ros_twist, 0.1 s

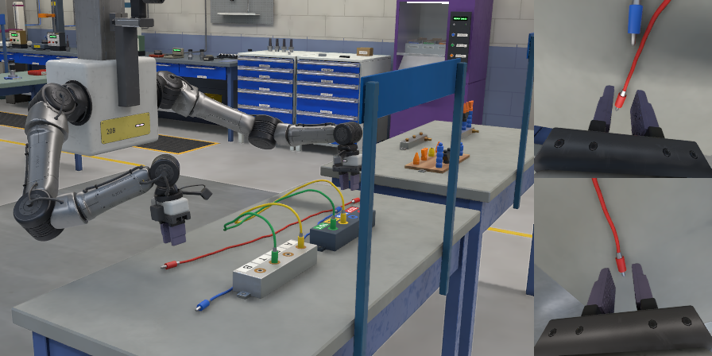R 511 -269 897, 11 3 -99, 96 -27 9, 26. L 632 460 888, 11 -5 -99, -99 4 -11, 26. Base. Camera 1564 -1448 1460, -53 81 -25, 83 55 1

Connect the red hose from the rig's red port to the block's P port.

right_twist: {linear: {x: -0.006, y: 0.000, z: -0.049}, angular: {x: -0.40, y: 0.34, z: 0.25}}
right_gripper: {position: 0.026}
left_twist: {linear: {x: 0.011, y: 0.075, z: -0.021}, angular: {x: 0.40, y: 0.21, z: -0.28}}
left_gripper: {position: 0.026}
cmd_vel: {linear: {x: 0.000, y: 0.000}, angular: {z: 0.00}}
